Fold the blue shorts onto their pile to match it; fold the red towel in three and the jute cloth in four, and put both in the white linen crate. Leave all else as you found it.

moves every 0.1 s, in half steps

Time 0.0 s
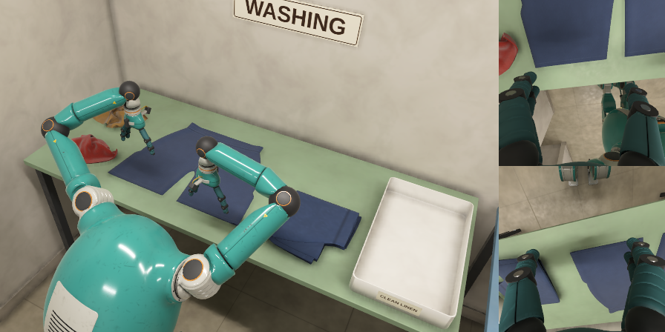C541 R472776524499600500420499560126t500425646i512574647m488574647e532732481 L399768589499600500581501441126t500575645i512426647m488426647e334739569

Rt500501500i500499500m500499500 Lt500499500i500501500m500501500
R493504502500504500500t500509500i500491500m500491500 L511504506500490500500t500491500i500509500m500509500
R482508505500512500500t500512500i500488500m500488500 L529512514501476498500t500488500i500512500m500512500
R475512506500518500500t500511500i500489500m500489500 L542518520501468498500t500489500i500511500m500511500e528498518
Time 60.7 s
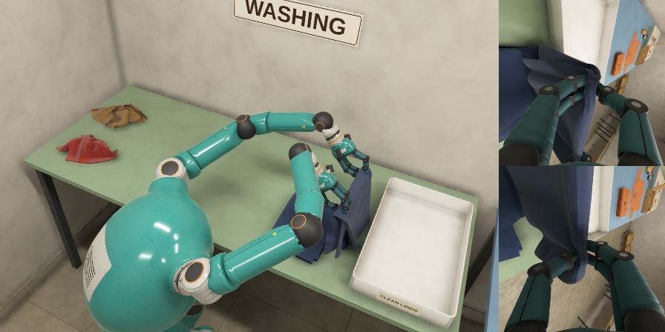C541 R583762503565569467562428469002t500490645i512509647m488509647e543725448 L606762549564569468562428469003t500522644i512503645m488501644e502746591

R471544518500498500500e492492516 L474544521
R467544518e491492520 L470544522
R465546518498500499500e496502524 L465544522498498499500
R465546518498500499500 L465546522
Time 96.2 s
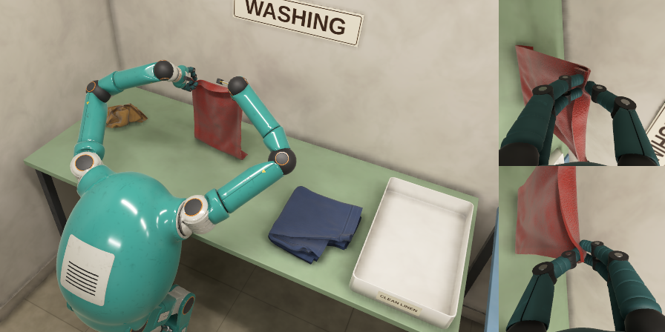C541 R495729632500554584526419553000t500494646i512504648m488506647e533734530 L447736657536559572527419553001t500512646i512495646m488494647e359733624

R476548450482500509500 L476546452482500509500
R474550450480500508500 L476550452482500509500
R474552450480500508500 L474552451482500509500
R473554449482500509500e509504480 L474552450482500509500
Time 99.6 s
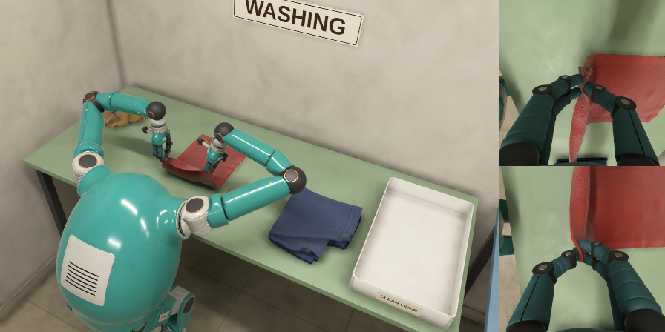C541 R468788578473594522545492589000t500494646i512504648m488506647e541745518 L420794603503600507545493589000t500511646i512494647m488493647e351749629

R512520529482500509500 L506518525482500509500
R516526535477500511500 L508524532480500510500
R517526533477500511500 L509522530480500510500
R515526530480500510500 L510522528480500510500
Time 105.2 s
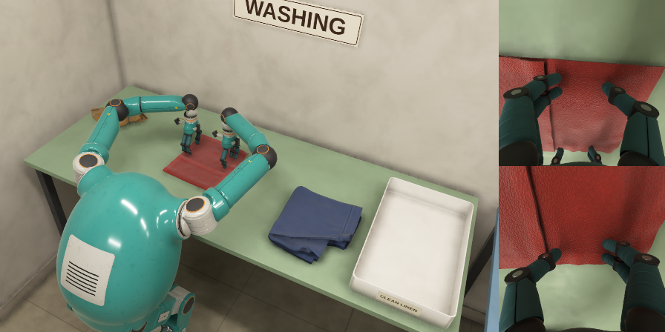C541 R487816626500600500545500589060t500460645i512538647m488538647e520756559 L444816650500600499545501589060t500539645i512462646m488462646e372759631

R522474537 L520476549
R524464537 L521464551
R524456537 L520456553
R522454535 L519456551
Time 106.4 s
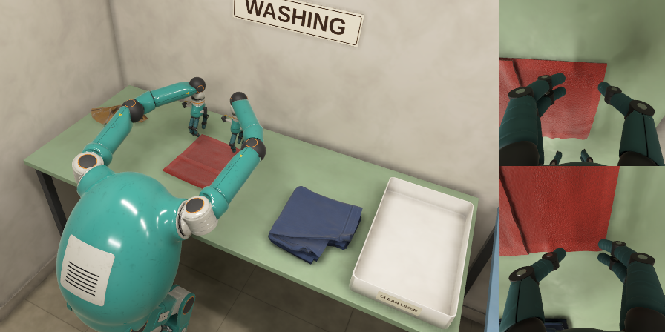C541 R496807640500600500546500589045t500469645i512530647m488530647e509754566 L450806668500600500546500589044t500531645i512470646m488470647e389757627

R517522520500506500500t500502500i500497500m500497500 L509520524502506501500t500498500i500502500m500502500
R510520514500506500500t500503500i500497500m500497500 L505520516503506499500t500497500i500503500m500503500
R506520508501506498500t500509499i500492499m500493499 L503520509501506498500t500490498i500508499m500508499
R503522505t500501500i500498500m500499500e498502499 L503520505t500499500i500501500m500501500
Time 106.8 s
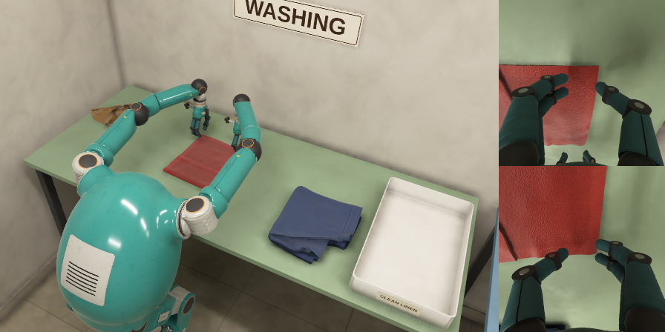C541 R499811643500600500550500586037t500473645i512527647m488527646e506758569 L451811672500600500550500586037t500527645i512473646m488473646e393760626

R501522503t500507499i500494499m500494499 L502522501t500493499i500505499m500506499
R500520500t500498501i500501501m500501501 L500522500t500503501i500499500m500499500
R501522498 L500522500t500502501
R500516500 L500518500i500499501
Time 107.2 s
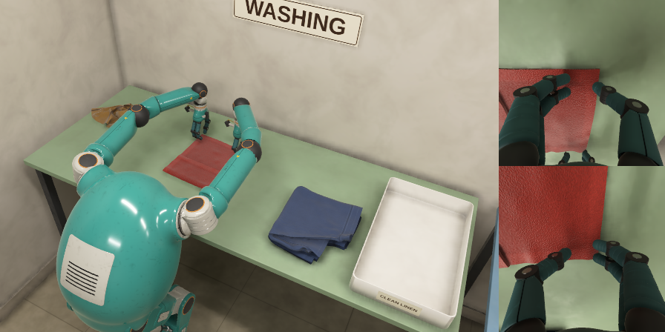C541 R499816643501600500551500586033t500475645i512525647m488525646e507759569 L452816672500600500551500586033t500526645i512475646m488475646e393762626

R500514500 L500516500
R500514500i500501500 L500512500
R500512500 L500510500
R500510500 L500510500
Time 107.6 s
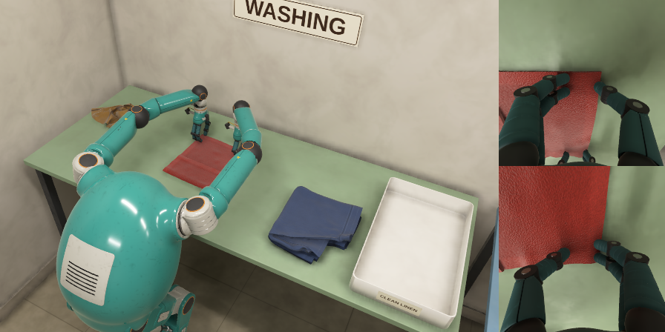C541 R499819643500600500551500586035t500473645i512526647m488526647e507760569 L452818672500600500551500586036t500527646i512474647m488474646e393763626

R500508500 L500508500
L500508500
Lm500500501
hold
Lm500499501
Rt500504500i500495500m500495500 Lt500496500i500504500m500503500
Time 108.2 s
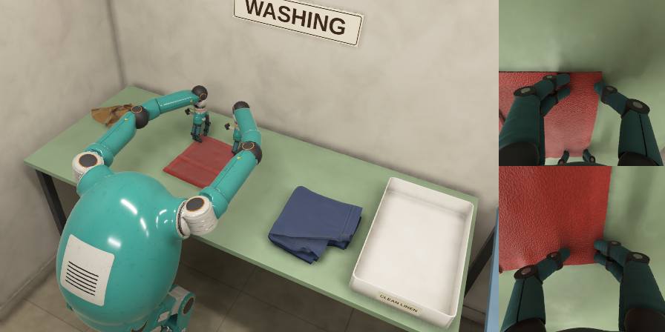C541 R499820643501600500551500586035t500473645i512526647m488526647e507761569 L452819672500600500551500586035t500527646i512474647m488475647e393763626

R499504502t500505500i500494500 Lt500495500i500505500m500505500
R500506500m500495500 Lt500495500
Rt500505500i500494500m500495500 Lt500495500i500505500m500505500
Rt500505500i500495500m500495500 Lt500495500i500504500m500505500
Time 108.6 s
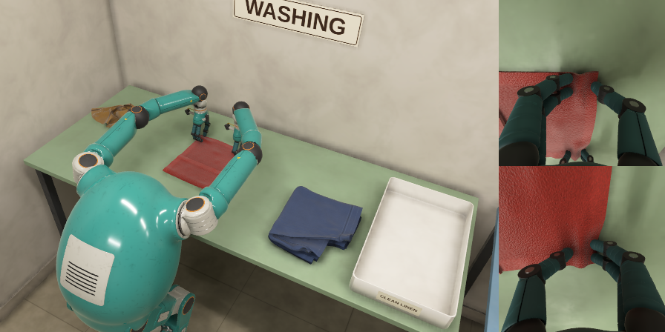C541 R499820643501600500551499586024t500479645i512519647m488520647e507761569 L452819672500600500551500586025t500521646i512479646m488479646e393763626

Rt500505500i500495500m500495500 Lt500495500i500504500
Rt500505500i500495500m500495500 Lt500495500i500504500m500505500
Rt500505500i500495500m500495500 Lt500495500i500504500m500504500
Rt500505500i500495500m500495500 Lt500495500i500504500m500504500
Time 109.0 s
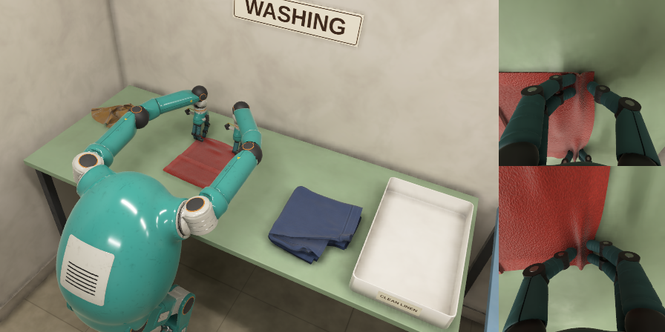C541 R499820643501600500551500586014t500484645i512515647m488515647e507761569 L452819672501600500551500586016t500516645i512483646m488484646e393763626

Rt500505500i500495500m500495500 Lt500495500i500504500m500504500
Rt500505500i500495500m500495500 Lt500495500i500504500m500504500
Rt500505500i500495500m500495500 Lt500495500m500504500
Rt500505500i500495500m500495500 Lt500495500i500504500m500504500
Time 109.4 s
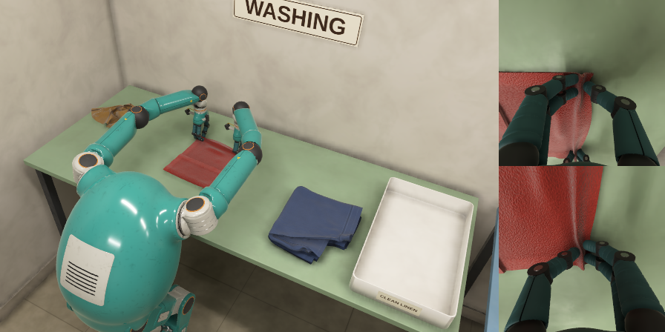C541 R499820643501600500551500586004t500489646i512509647m488510647e507761569 L452819672501600500551500586005t500510645i512488646m488488646e392763626

Rt500506500i500495500m500495500 Lt500495500m500504500
Rt500501500i500494500m500494500 Lt500495500i500504501m500505500
R501506503t500501499i500493499m500493499 Lt500499500i500504501m500505500
Ri500492499m500492499 Li500505500m500506499
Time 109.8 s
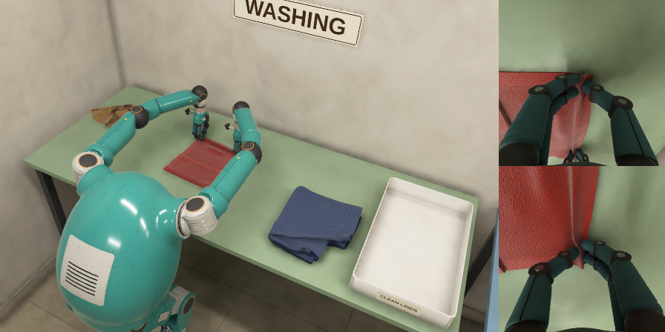C541 R499820643501600500551499586002t500487647i512507648m488507648e507761569 L452818672501600500551500586002t500509646i512490647m488489648e392763626

Rt500505498i500497498m500497498 Li500506499m500502499
Rt500509497i500495498m500495498 Li500507499
Rt500513495i500493496m500493496
Rt500517493i500489495m500489495 Lt500496498i500503499m500503499
Rt500518492i500487494m500487494 L499508502t500491496i500506497m500507498
R502502501 L499506502t500486493i500509495m500510496
R502500501 L499504502t500484492i500512494m500512495
R500498500 L499502502
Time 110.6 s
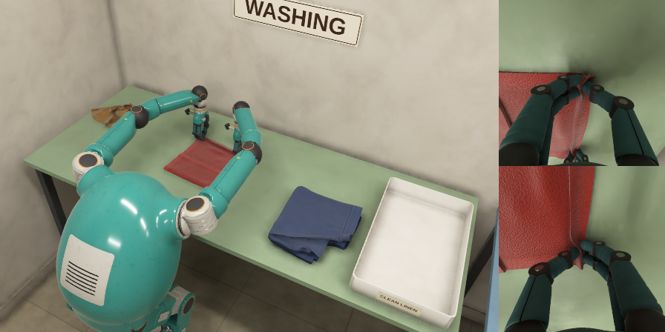C541 R499820643500600500551500586000t500489647i512506647m488506647e507761569 L452819672500600500551500586000t500508645i512493647m488492646e392763626

R500492500502500501500 L499496502
R499480496 L497484497502500501500i500511495
R497468491503500499500 L495468490504500499500
R492458485505500497500 L492456487505500497500
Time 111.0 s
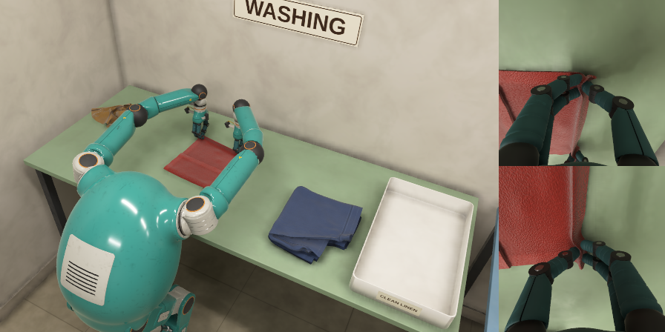C541 R499816642501600501551498586000t500489647i512506647m488506647e509758567 L451815671500600502551498586000t500508645i512493647m488492646e390761627

R489452482506500496500 L491450482506500496500
R489452477506500496500 L489452477506500496500
R487454470508500496500e530464468 L486454472508500496500
R484458465508500494500 L482456467508500494500
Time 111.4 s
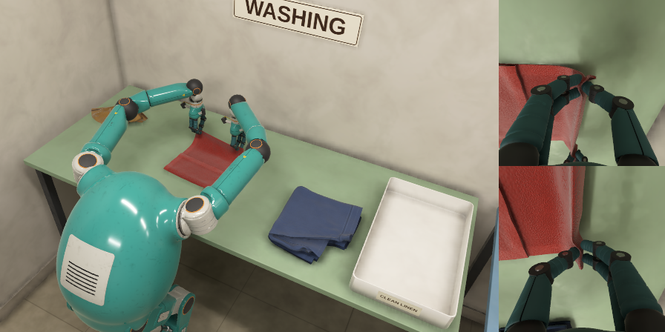C541 R496805637504600507550492586000t500489647i512506647m488506647e515752562 L449805666504600507550492586000t500508645i512493646m488492646e380755629

R481460462508500494500 L479458462508500494500
R480466460510500495500 L480464460508500494500
R481474456510502495500 L478472457510500495500
R480478453511502493500t500517492 L475478454511500493500
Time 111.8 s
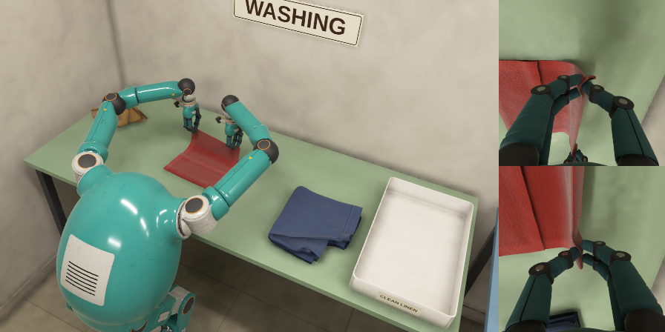C541 R492798629509599515550483585000t500489646i512507648m488506647e522746554 L444797657508599515550483585000t500508645i512493646m488492646e368750630

R476482452511500493500 L474482451511500493500
R474490451511500493500e519480466 L474488451511500493500e451484496
R476496450511500493500e517480468 L474494451511502493500e453486495
R476506450511500493500 L473504449511502493500e455494496
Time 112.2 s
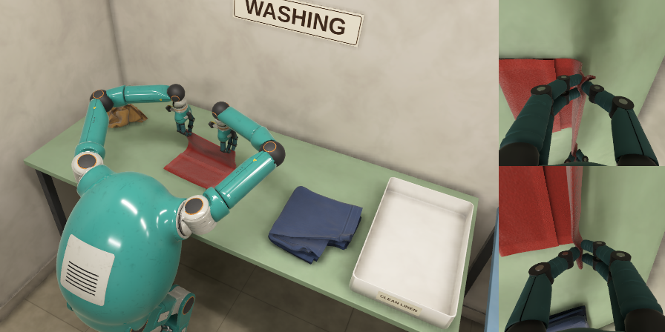C541 R487795618514596524549472583000t500489646i512507648m488506647e526742547 L439794647514596524549473583000t500508645i512493646m488492646e357747629

R476514450513500494500 L474514450511500493500e461498496
R476522450513500494500 L474522451511500493500
R478526453511500493500 L475524454513500492500
R480526460511500493500 L478526459511500493500
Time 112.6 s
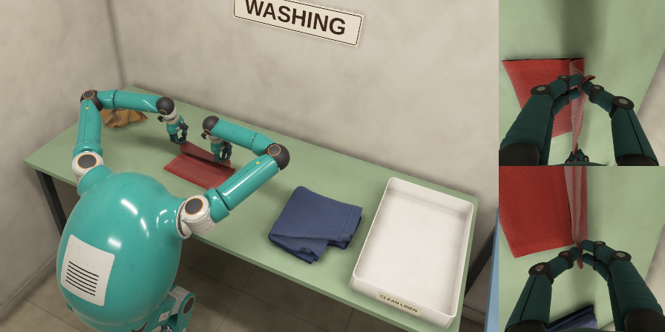C541 R482799608519592533547462580000t500490646i512507648m488507647e529741542 L434798636520592533547462579000t500508645i512493646m488492646e349747628

R482526465509500492500 L480526464508500494500
R484528465508500494500 L482528467508500496500
R485530468508500496500 L483532469508500496500
R488534471506500496500 L484534472508500496500
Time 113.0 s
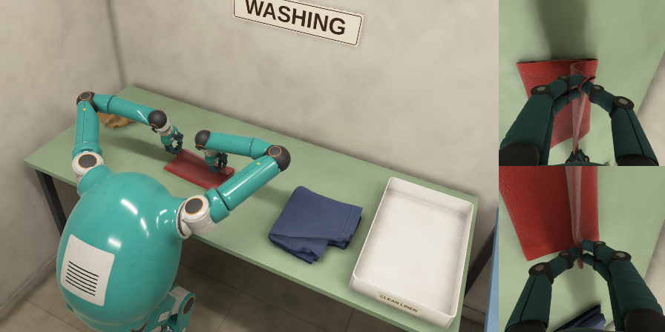C541 R478805600523589540545454576000t500490646i512507648m488507647e530743542 L430804629523589539545454577000t500508645i512493646m488492646e345749628

R487536475506500496500 L485536474508500496500
R489538477508500496500e496510513 L487538477506500496500e500514500
R492536480506500496500 L489536482506500496500e499510502
R496524488503500497500 L493522489e502508501
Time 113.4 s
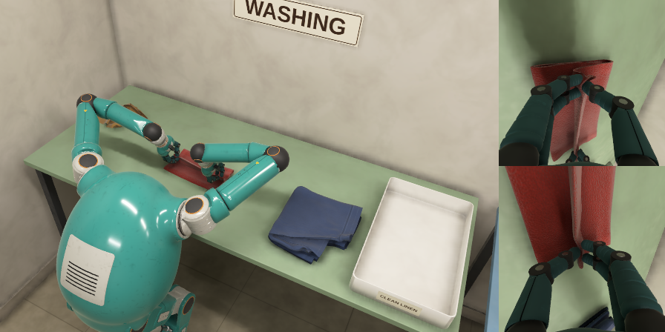C541 R476813595526586544544449574000t500490646i512507648m488507647e529745545 L427812624526586544544449574000t500508645i512493646m488492646e345752629

hold
L500500500
hold
Rm500488494 L499500502499500502500t500486493i500510496m500509496
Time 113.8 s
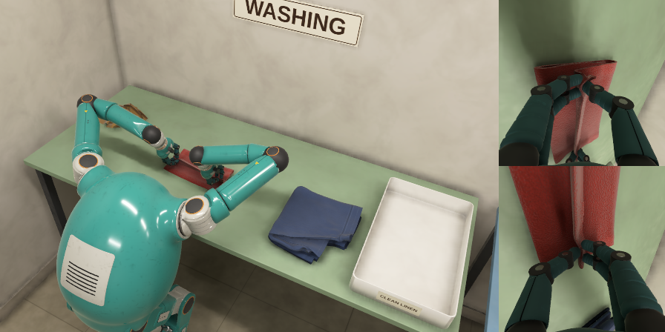C541 R475814595526586545543448574000t500490646i512507648m488507647e529746545 L427813623527586544544448574000t500508645i512493646m488492646e345753629

R503500503492500504500t500505496i500498497m500498497 L503500505494500506500t500497497i500500499m500499499
R504498508484500510500t500484500i500518500m500519500 L504498508487500508500t500518500i500480501m500481501
R504498508482500511500t500470500i500527500m500529500 L506498508482500509500t500531500i500473501m500472501
R500498506484500511500t500467500i500529500m500529500 L506498506482500511500t500533501i500470501m500469501
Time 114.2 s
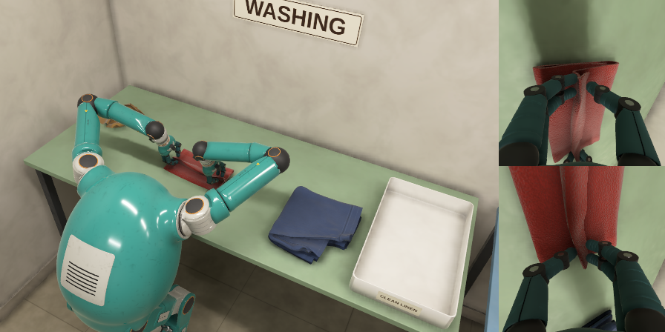C541 R476814596522591536546458578024t500478646i512519648m488519647e530746544 L427813624522591537546457578024t500521646i512480647m488479647e345752629

R499498508484500511500t500479499i500522499m500522499 L507498504482500511500t500521500i500478500m500479500
R499500508482500511500t500492499 L507498504482500511500i500488499
R498500506482500511500 L506500502482500511500m500496500
R496498505482500511500m500502500 L506500500484500510500m500499500
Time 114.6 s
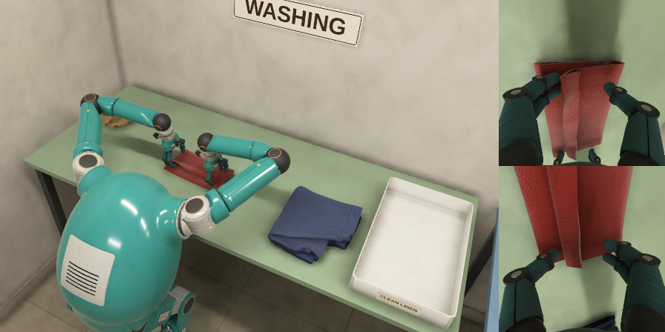C541 R475814597514596524549472583066t500458645i512540647m488541646e530747544 L429813625514596523549473583065t500542646i512460647m488459647e349752629

R498498506484500510500 L506498500484500510500
R498500506484500510500 L508498502482500511500
R496500505482500511500e495502509 L508500501482500511500
R494500506482500511500 L506502500484500510500
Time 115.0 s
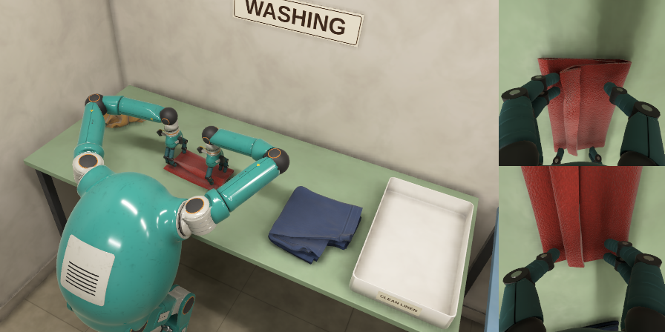C541 R475814598507599513550485585066t500458645i512541647m488541647e529748546 L430813625507599512550486585066t500542646i512459646m488459647e353753630

R494500506484500510500 L506500500484500510500
R495500503484500510500 L505500497484500510500
R489502496 L504502487
R481504487 L499504477497500501500
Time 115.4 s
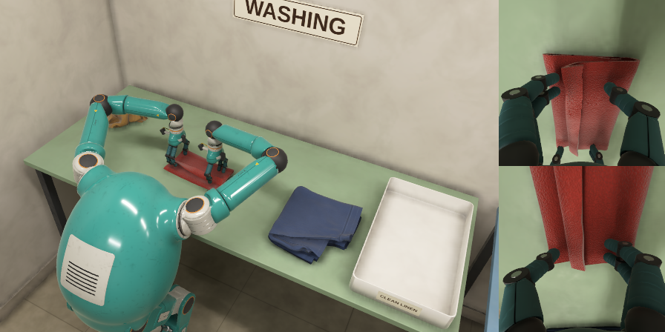C541 R473814598500600500551500586066t500458645i512541647m488541647e528749548 L431813623500600500551500586066t500542646i512459646m488459647e357754631

R478502476 L493502470
R480500470 L485500468
R481500462 L481500462e489488496
R478500457 L476500458
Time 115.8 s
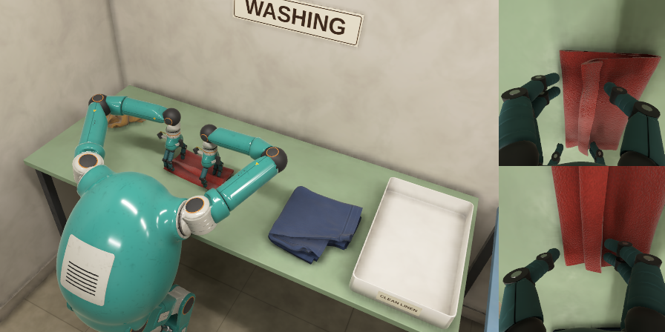C541 R468814592500600501551499586066t500458645i512541647m488541647e528749547 L428813616500600500551499586066t500542646i512459646m488459647e355753630

R478500453e503486490 L472498457
R477500455 L472498457
R480500460 L475498460
R484500465 L480500466
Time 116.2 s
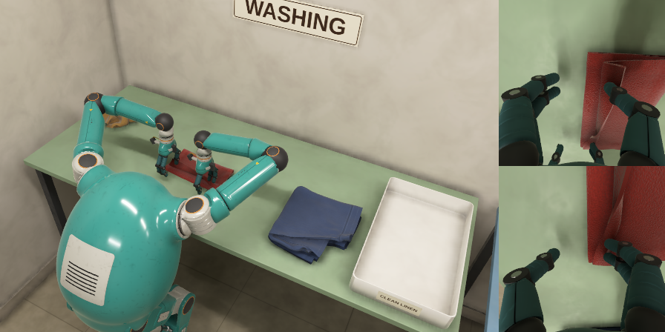C541 R463814582500600501551499586066t500458645i512541647m488541647e528747546 L423813607501600501551499586066t500542646i512459646m488459647e352751630

R489498477 L486498479
R496492488 L493492489
R503474499 L500476500
R507456504 L504462508
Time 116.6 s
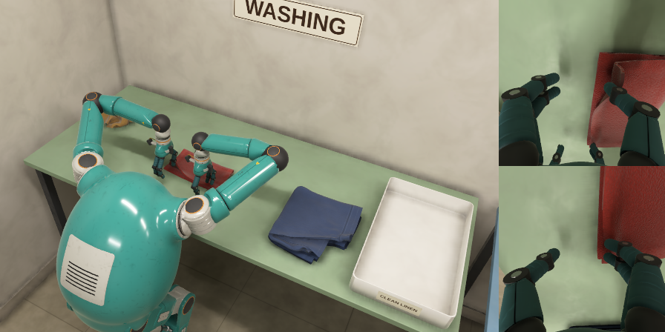C541 R462811579500600501551499586066t500458645i512541647m488541647e529745545 L421811604500600501551499586066t500542646i512459646m488459647e351750629

R511454512 L506458513
R513462519 L510462520
R520468534 L518470535
R529472547 L526476549
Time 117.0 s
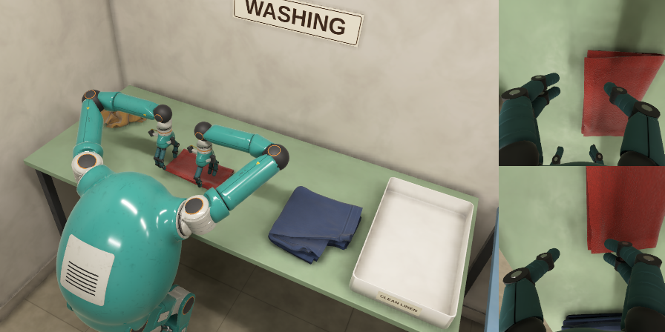C541 R465803582500600501551499586066t500458645i512541647m488541647e529742543 L422803607500600500551500586066t500542646i512459646m488459647e351747629

R533478561 L532480563
R534484568e489498513 L535482566e523496501
R523492545 L522490543
L508496515
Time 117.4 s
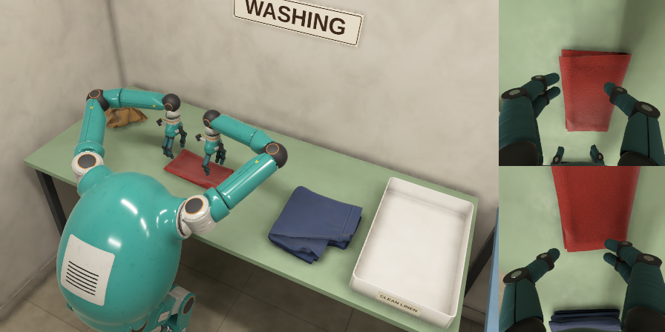C541 R472799595500600500551500586066t500458645i512541647m488541647e527742545 L429799621500600500551500586066t500542646i512459646m488459647e355747629

hold
hold
hold
hold
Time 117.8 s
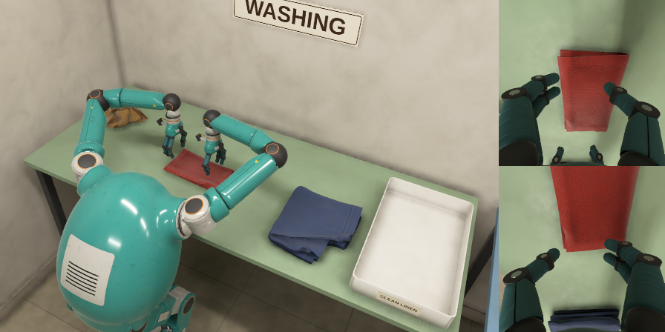C541 R472799595500600500551500586066t500458645i512541647m488541647e527742545 L429799621500600500551500586066t500542646i512459646m488459647e356747629

R525490532503502499500t500509500i500492500m500492500 L520490523503502499500t500498500i500501500m500501500
R551480563505506497500t500512500i500488500m500488500 L541478549503506497500t500493500i500505500m500505500
R560478574507508498500t500512500i500488500m500488500 L551474561503508497500t500498500i500502500m500502500
R560478572507508498500t500503500i500497500m500497500 L550474561505508497500t500492499i500507500m500506499
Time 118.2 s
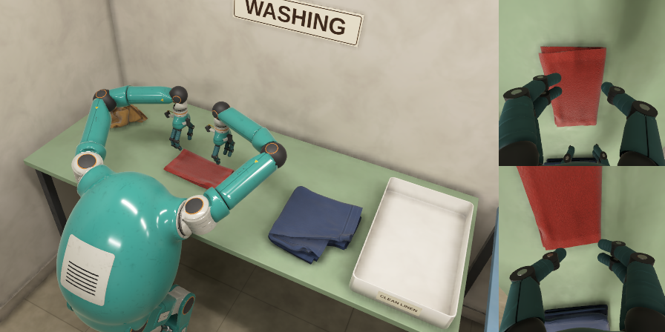C541 R481796606501600503554497584047t500468645i512532647m488532647e527743546 L436795630502600502554498584059t500538646i512462646m488462647e362746629

R558476572507508498500t500502500i500497500m500498500e487496513 L551472557506508496500t500501500i500501500m500501500
R558476574509508497500t500504499i500497499m500497499e484494516 L549472556506508496500i500499500
R560476574509508497500t500510498i500492499m500492499e480496521 L548474558507508498500i500498500
R560478572508508496500t500502500i500498500m500498500 L550474559508508496500m500499500
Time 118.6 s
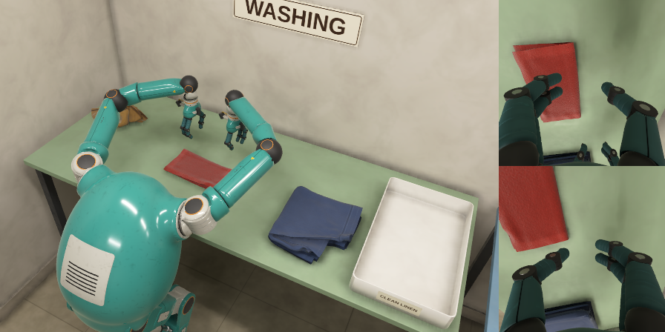C541 R495790624503600509560491580035t500474644i512526646m488527646e523742550 L449788644504600506560493580059t500539646i512462646m488463647e373745628

R558478572508508496500t500506499i500495499m500495499 L550474559506506496500
R553478568508506496500t500496501i500502500m500502500 L545476555506506496500
R534486543505504497500 L527486534
R512494514i500503501m500503501 L509494511
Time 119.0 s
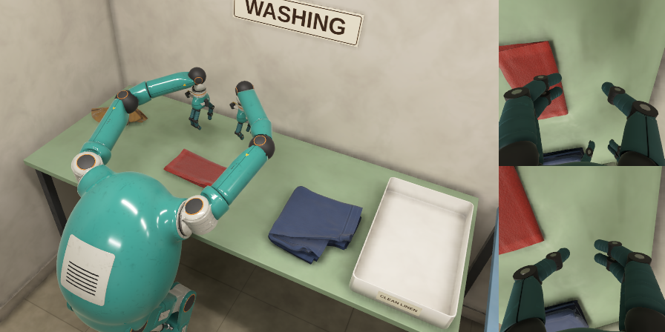C541 R505787636505599512563487577037t500472645i512527646m488527646e517743557 L456784653506599508562490578060t500539646i512462646m488462647e384744625

R500498500503500499500
hold
hold
hold
B500502502
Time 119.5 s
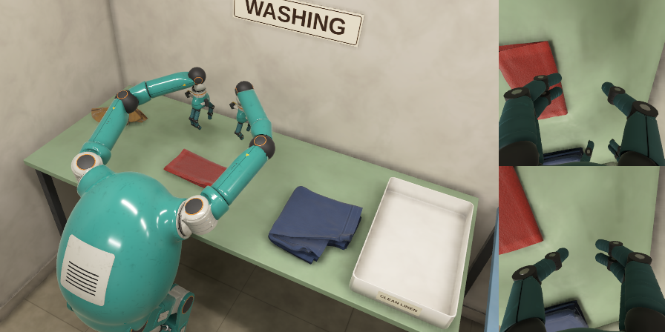C541 R504786636506599513562486577040t500471645i512528647m488528647e517743557 L456784653507599508562489578060t500539646i512462646m488462647e384744625

B501506505
B502511509
B503515512
B503519516
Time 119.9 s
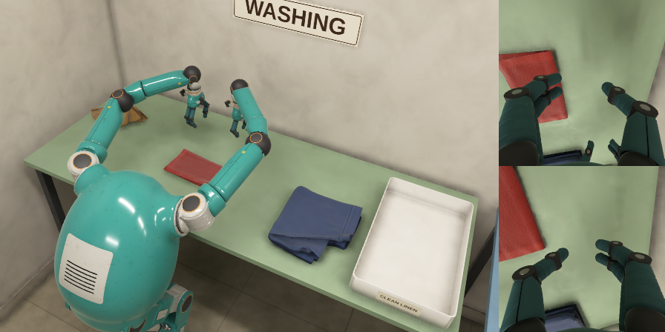C541 R499786639505599513561486578040t500471645i512528647m488528647e513743562 L451784656506599509561489579060t500539646i512462646m488462647e377744627

B504523519
B505526521
B505529523
B505532526
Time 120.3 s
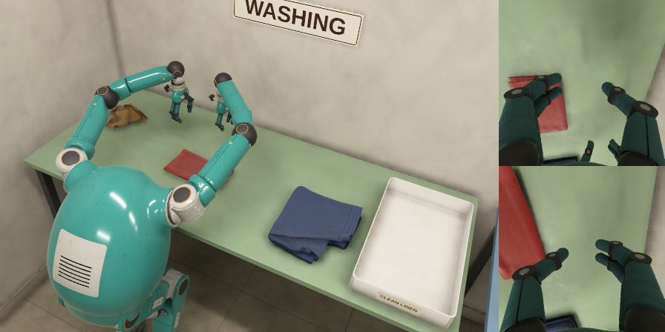C541 R480787653504599513555486582040t500471645i512528647m488528647e499743575 L430784666506599509555489583060t500539646i512462646m488462647e360744632

R500498500 B505534528
B505535530
B506536531
B506537531
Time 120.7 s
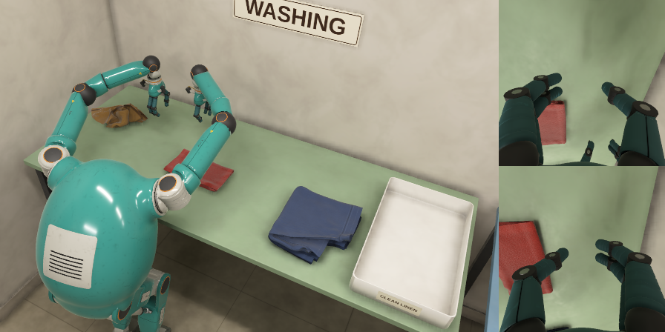C541 R453786668503599514548486587040t500471645i512528647m488528647e480743593 L402784677505599509547489587060t500539646i512462646m488462647e336744637

B506538531
B506538531
B506537530
B506535529
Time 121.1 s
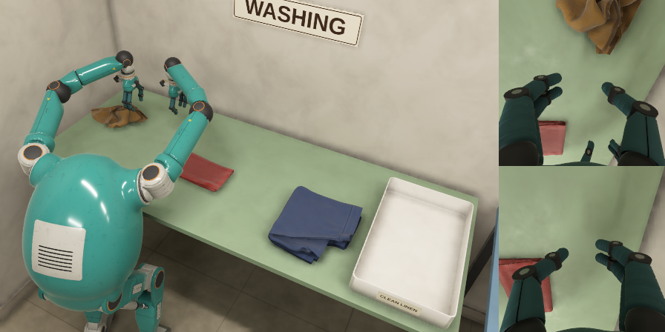C541 R423786682502599514539486591040t500471645i512528647m488528647e457743609 L372784685504599510539489591060t500539646i512462646m488462647e310744639

B505533527
B505531525
B505528523
B504525521
